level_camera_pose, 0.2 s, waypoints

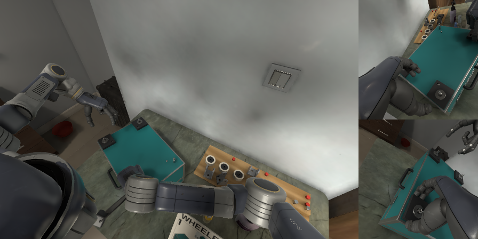R -166 580 198, 1 100 1, -64 0 77, 53, tips 16 9 125, 24 77 126, 6 77 126, -10 43 56, -22 41 51. L -325 507 445, 4 97 -26, -99 0 -17, 72, tips 15 -3 125, 24 -90 125, 7 -90 125, -10 -40 66, -22 -39 59. Base. Camera 780, 0 74 68, 100 0 0
R459645299501600501436500577053t500500500i500500500m500500500r500500500l500500500 L419627361504597474401500483072t500500500i500500500m500500500r500500500l500500500 B500500500

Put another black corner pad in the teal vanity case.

R459646299501600501436500577039t501524497i498488498m500487496 L419627361504597474401500483073r500500499
